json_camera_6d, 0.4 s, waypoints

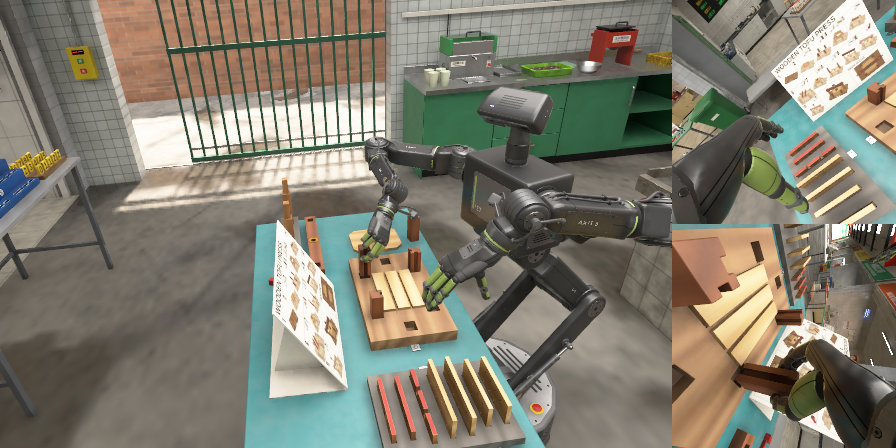R 90 95 1412, -62 70 36, 9 51 -85, 28, tips 15 24 124, 24 65 125, 7 67 126, -10 43 56, -22 42 51. L 244 146 908, 6 87 49, 100 -6 -1, 96, tips 15 12 123, 21 -106 124, 4 -106 125, -13 -107 122, -28 -104 102. Base. Camera 903, -6 -87 -49
{"right": {"position": [0.090, 0.095, 1.412], "rotation": [0.782, 0.492, 0.383, 0.094, 0.514, -0.853], "gripper": 0.028, "thumb": [0.015, 0.024, 0.124], "index": [0.024, 0.065, 0.125], "middle": [0.007, 0.067, 0.126], "ring": [-0.010, 0.043, 0.056], "little": [-0.022, 0.042, 0.051]}, "left": {"position": [0.244, 0.146, 0.908], "rotation": [-0.025, -0.491, 0.871, 0.998, -0.064, -0.008], "gripper": 0.096, "thumb": [0.015, 0.012, 0.123], "index": [0.021, -0.106, 0.124], "middle": [0.004, -0.106, 0.125], "ring": [-0.013, -0.107, 0.122], "little": [-0.028, -0.104, 0.102]}, "base": [0.000, 0.000, 0.000]}

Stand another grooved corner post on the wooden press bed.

{"right": {"position": [0.090, 0.107, 1.419], "rotation": [0.786, 0.484, 0.385, 0.103, 0.512, -0.853], "gripper": 0.013, "thumb": [0.016, 0.043, 0.118], "index": [0.023, 0.059, 0.123], "middle": [0.006, 0.055, 0.121], "ring": [-0.010, 0.042, 0.057], "little": [-0.022, 0.042, 0.051]}, "left": {"position": [0.244, 0.146, 0.909], "rotation": [-0.032, -0.493, 0.869, 0.998, -0.068, -0.002], "gripper": 0.096, "thumb": [0.015, 0.012, 0.123], "index": [0.021, -0.106, 0.124], "middle": [0.004, -0.106, 0.125], "ring": [-0.013, -0.107, 0.122], "little": [-0.028, -0.104, 0.102]}, "base": [0.000, 0.000, 0.000]}
